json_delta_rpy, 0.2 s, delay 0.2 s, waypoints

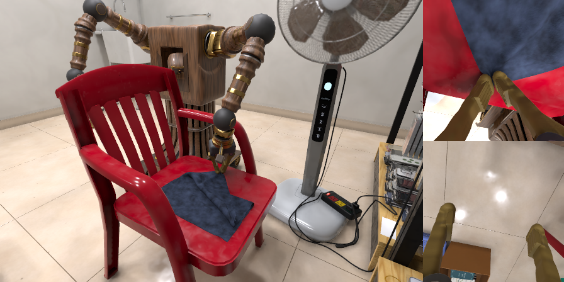R 475 -239 452, 0 0 -100, 0 100 0, 100. L 372 424 378, -12 -14 -98, 66 -75 2, 2. Camera 987 797 826, -75 -50 -42, -56 83 0

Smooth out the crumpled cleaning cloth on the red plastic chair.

{"right": {"position": {"x": 0.2, "y": 0.2, "z": 0.9}, "rotation": {"roll": 0.0, "pitch": -0.1, "yaw": 0.0}}, "left": {"position": {"x": 9.9, "y": -3.9, "z": 32.7}, "rotation": {"roll": 0.1, "pitch": -0.5, "yaw": 0.5}, "grip": 0.00}}
